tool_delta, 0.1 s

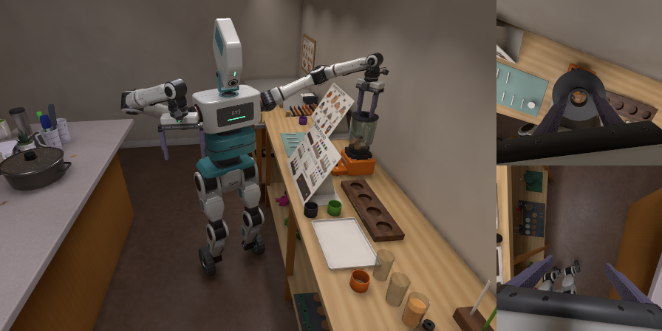R -256 570 1037, 0 100 0, -100 0 -6, 128. L 584 589 1485, 0 100 -1, 54 -1 -84, 66. Base. Camera 932, -1 51 86, 100 2 0

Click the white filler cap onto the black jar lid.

R500500501 L500499501501500500500 B500500500
